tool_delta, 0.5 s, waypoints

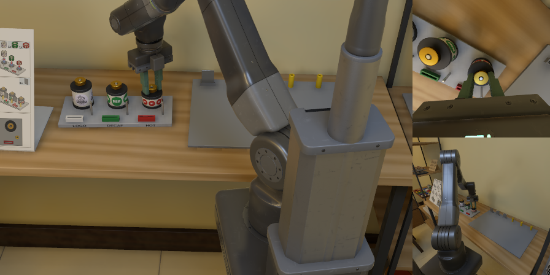R -136 908 1358, 0 100 0, 81 0 58, 28. Base. Camera 975, 1 62 78, 100 -1 0

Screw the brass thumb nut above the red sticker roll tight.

R502501500500500627472 B500500500
